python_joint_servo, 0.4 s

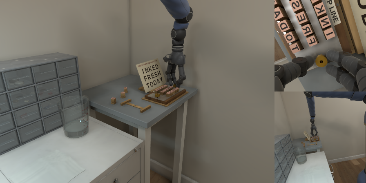R joints -43 111 -101 90 56 15 -168, -135 -989 51, -1 0 -100, 5 -100 0, 22, tips 0 -23 176, 15 21 178, -15 22 178. Torso joints 677. Base. Camera 445 -89 409, -34 -87 -36, -93 37 -1
arm.servo_j([-0.751, 1.936, -1.770, 1.567, 0.975, 0.257, -2.937])
arm.gripper.move(0.022)
arm.move_thumb(0.000, -0.023, 0.176)
arm.move_index(0.015, 0.021, 0.178)
arm.move_middle(-0.015, 0.022, 0.178)
torso.move(0.677)
base.move(0.000, 0.000, 0.000)

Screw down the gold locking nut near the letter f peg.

arm.servo_j([-0.756, 1.931, -1.761, 1.564, 0.970, 0.255, -2.971])
arm.move_thumb(0.000, -0.022, 0.176)
